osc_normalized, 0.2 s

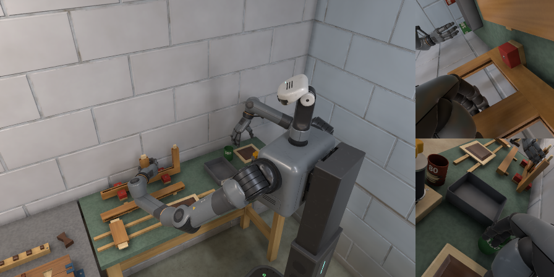R 530 -328 115, -13 -17 -98, 25 95 -20, 88, tips 17 -5 124, 28 99 125, 6 99 125, -17 99 121. L 728 223 124, 94 -25 -23, 26 97 1, 37, tips 15 -18 123, 26 -71 125, 6 -73 124, -15 -73 121. Base. Camera -375 874 1180, 58 -58 -58, -71 -71 0

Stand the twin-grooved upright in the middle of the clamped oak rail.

[0.000, 0.000, 0.000, 0.000, 0.000, 0.000, -0.83, 0.000, 0.000, 0.000, 0.000, 0.000, 0.000, 0.000, 0.000, 0.000, 0.000, 0.000, 0.000, -0.001, -0.002, -0.003, -0.003, 0.009, 0.009, 0.52, -0.013, 0.000, 0.000, 0.000, 0.009, -0.005, 0.000, -0.007, 0.000, 0.000, -0.013, 0.005, 0.000, 0.000, 0.000]
